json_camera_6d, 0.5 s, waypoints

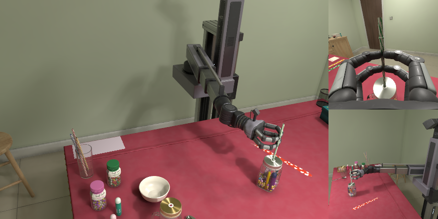R 440 126 1145, 67 43 -61, -74 35 -57, 1, tips 18 -10 130, 18 7 130, -18 9 130, -18 -9 130. Camera 1648, 3 -86 -50
{"arm": {"position": [0.440, 0.126, 1.145], "rotation": [0.032, -0.835, -0.549, -0.742, 0.349, -0.573], "gripper": 0.001, "thumb": [0.018, -0.010, 0.130], "index": [0.018, 0.007, 0.130], "middle": [-0.018, 0.009, 0.130], "ring": [-0.018, -0.009, 0.130]}}

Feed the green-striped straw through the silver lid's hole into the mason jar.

{"arm": {"position": [0.438, 0.174, 1.172], "rotation": [0.031, -0.838, -0.544, -0.742, 0.345, -0.575], "gripper": 0.000, "thumb": [0.018, -0.007, 0.128], "index": [0.018, 0.003, 0.129], "middle": [-0.018, 0.002, 0.126], "ring": [-0.018, -0.001, 0.126]}}
